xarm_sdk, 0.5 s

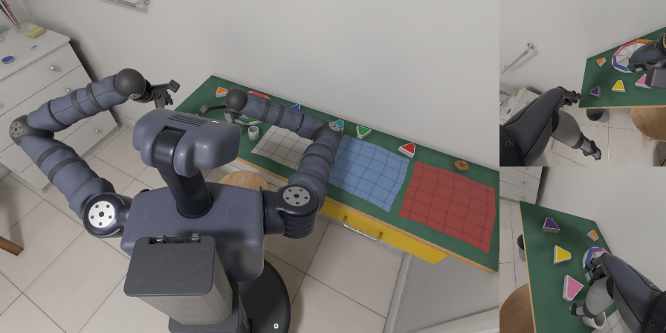R 522 -40 896, -1 0 -100, 97 23 0, 44, tips 15 7 124, 15 87 125, 6 43 75, -10 40 66, -21 39 60. L 445 162 1031, 0 0 -100, -100 0 0, 96, tips 15 12 123, 21 -106 124, 4 -106 125, -13 -107 122, -28 -104 102. Base. Camera -246 -140 1643, 60 3 -80, -1 -100 -5
right.set_servo_cartesian([522.1, -39.8, 895.5, -179.7, -0.1, 103.2])
right.set_gripper_position(386)
right.move_thumb(15.2, 6.5, 124.2)
right.move_index(15.2, 87.2, 125.3)
right.move_middle(6.1, 43.1, 74.5)
right.move_ring(-9.8, 40.4, 66.3)
right.move_little(-20.9, 39.4, 59.7)
left.set_servo_cartesian([444.8, 161.5, 1031.5, 179.9, 0.0, -90.0])
left.set_gripper_position(850)
left.move_thumb(15.1, 12.0, 123.1)
left.move_index(21.1, -105.7, 124.2)
left.move_middle(4.0, -106.2, 125.3)
left.move_ring(-12.5, -106.9, 121.5)
left.move_little(-28.1, -104.4, 102.2)
base.move(0.0, 0.0, 0.0)

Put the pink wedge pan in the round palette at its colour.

right.set_servo_cartesian([522.6, -40.7, 885.0, -179.9, -0.1, 103.2])
right.set_gripper_position(387)
right.move_thumb(15.3, 6.4, 124.2)
right.move_index(15.1, 87.0, 125.2)
right.move_middle(6.0, 43.0, 74.5)
right.move_ring(-9.9, 40.4, 66.5)
right.move_little(-21.4, 39.5, 59.5)
left.set_servo_cartesian([444.6, 161.6, 1031.6, 180.0, 0.0, -90.0])
